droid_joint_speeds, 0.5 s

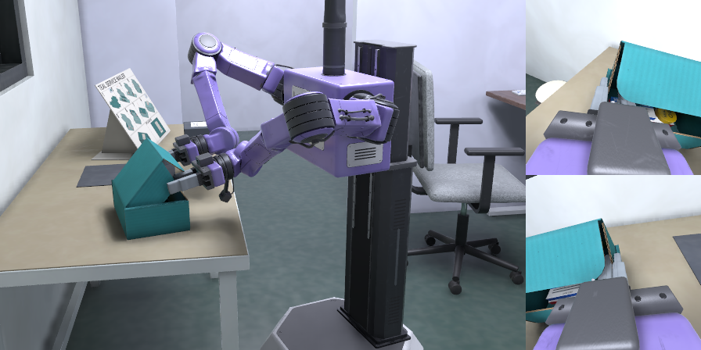R joints 122 26 41 130 -135 -101 166, 545 -118 119, 98 -4 -19, -5 -100 -3, 5. L joints 107 33 55 128 -140 -105 154, 546 95 119, 98 2 -19, 3 -100 3, 22. Torso joints 588. Base. Camera 855 1446 585, -36 -88 -31, -92 38 -2

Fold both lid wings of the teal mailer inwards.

[0.00, 0.00, 0.00, 0.00, 0.00, 0.00, 0.00, 1.00, 0.18, 0.21, -0.01, 0.36, 0.20, -0.07, -0.18, 0.77, 0.000, 0.000, 0.000, 0.000]
